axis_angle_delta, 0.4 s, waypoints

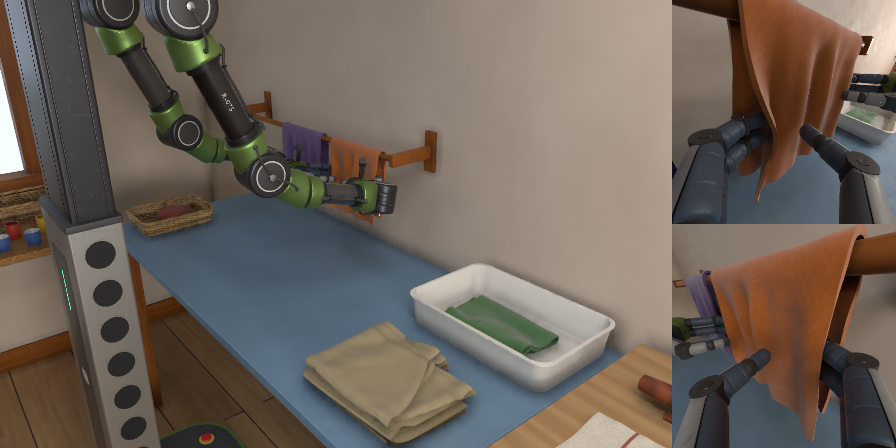R 653 -67 270, 71 69 -14, 69 -72 0, 30, tips 0 -23 144, 12 24 146, -12 24 146. L 650 88 251, 71 -69 -13, -70 -72 0, 34, tips 0 26 145, 12 -25 146, -12 -25 147. Base. Camera -387 -1349 811, 54 75 -38, 80 -60 -3

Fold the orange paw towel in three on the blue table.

right position: -0.1 -0.5 -0.1; gripper: 2.0; thumb: 0.0 0.5 0.2; index: 0.0 -0.6 0.1; middle: 0.0 -0.7 0.1
left position: -0.2 0.5 0.0; gripper: 2.0; thumb: 0.0 -0.6 0.0; index: 0.0 0.7 0.0; middle: 0.0 0.8 0.0
